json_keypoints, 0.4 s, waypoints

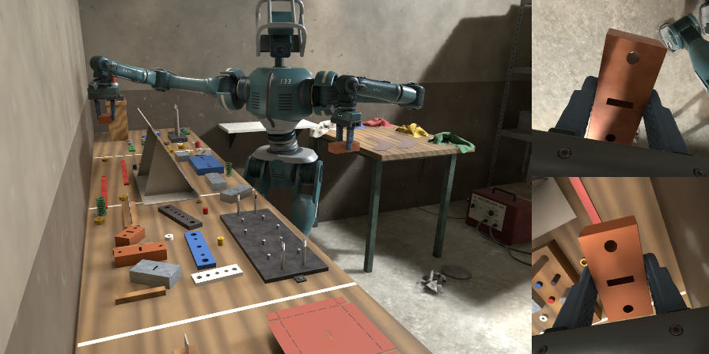R 398 -611 1079, -1 -1 -100, 52 -85 0, 44. L 293 341 1028, -1 1 -100, -67 -74 0, 44. Base. Camera 1686 594 1344, -89 -35 -30, -37 93 1
{"right": {"points": [398.6, -610.3, 1199.2, 381.1, -583.7, 1079.2, 414.3, -638.2, 1079.3]}, "left": {"points": [293.9, 339.6, 1147.9, 271.5, 317.5, 1027.7, 314.2, 365.0, 1028.0]}, "base": [0.0, 0.0, 0.000]}

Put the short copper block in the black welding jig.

{"right": {"points": [425.7, -540.5, 1260.8, 418.9, -514.9, 1140.6, 431.8, -567.3, 1140.9]}, "left": {"points": [292.8, 340.0, 1151.4, 273.9, 321.5, 1031.3, 309.9, 361.6, 1031.5]}}
